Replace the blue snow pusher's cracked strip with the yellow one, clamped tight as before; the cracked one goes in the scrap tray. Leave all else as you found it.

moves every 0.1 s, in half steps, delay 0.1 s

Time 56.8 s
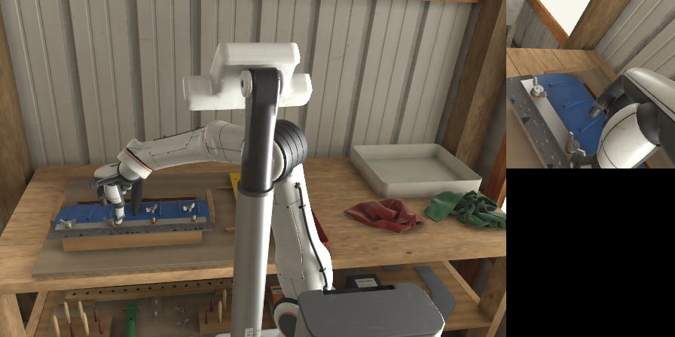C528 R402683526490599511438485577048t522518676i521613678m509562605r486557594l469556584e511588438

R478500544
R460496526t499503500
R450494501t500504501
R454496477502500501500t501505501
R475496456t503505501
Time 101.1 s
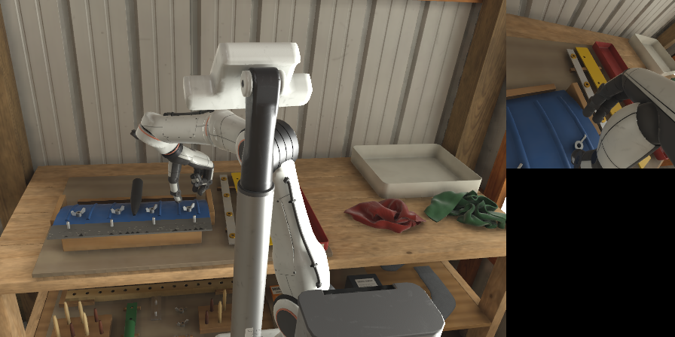C528 R454680547499600500563501578059t521526677i533606678m509606678r486557594l470555585e508592447

R448496455499464502500
R448496455499464502500
R448496455499464502500
R446496453499462502500
R448496455499462502500
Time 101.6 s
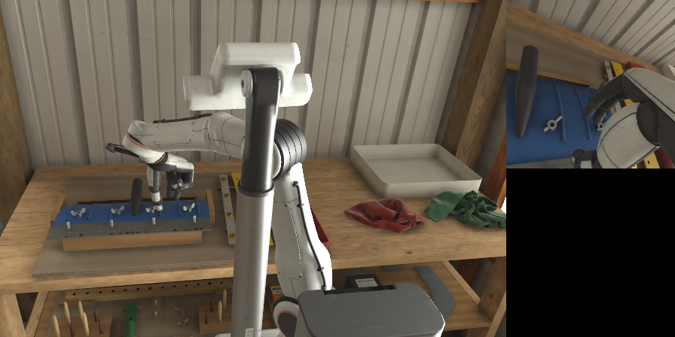C528 R438680534499600499529501596059t521526677i533606678m509606678r486557594l470555585e512588438

R448498455498462501500
R446496454498464501500
R448496455499464502500
R448498455499462504500
R453498460499466504500
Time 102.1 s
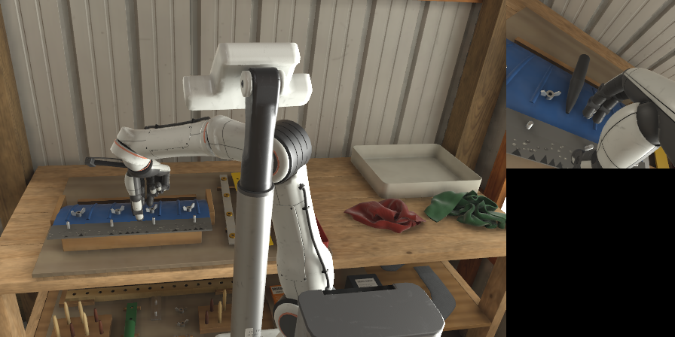C528 R422680522500600498493502600059t521526677i533606678m509606678r486557594l470555585e513587434

R471496476499480502500
R492496492
R502498499
hold
hold
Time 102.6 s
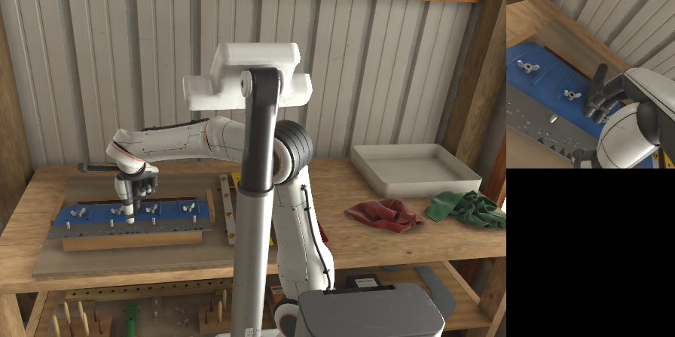C528 R418680518499600498484502599059t521526677i533606678m509606678r486557594l470555585e513587434

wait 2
R502500499
hold
R502500501500498500500
R502498501
hold
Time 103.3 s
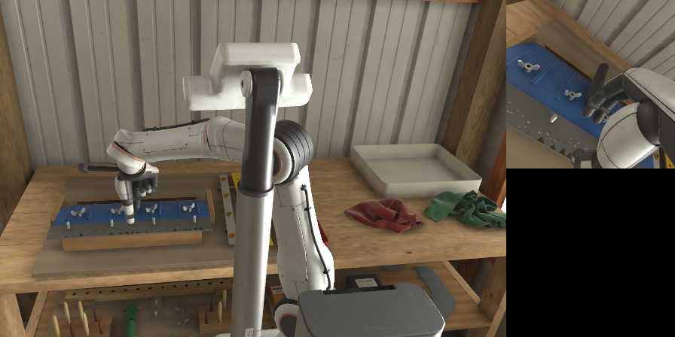C528 R418680518499600498483502599059t521526677i533606678m509606678r486557594l470555585e513587434

R502510501
R499534502498500501500
R501546502
R502536501502500501500
R503522497508500500500
